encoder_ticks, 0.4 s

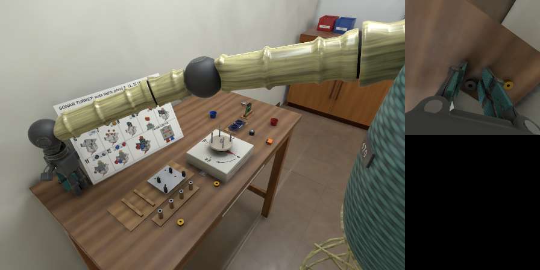R joints 74 6 87 43 80 77 -48, 955 4 20, 0 -5 -100, 100 -5 0, 35. Torso joints 840. Base. Camera 334 357 648, 30 -75 -59, -93 -37 0
2889,2119,3033,2538,2960,2922,1503,35,840,0,0,2048

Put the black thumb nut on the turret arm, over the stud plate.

2888,2118,3033,2537,2960,2922,1502,0,840,0,0,2048
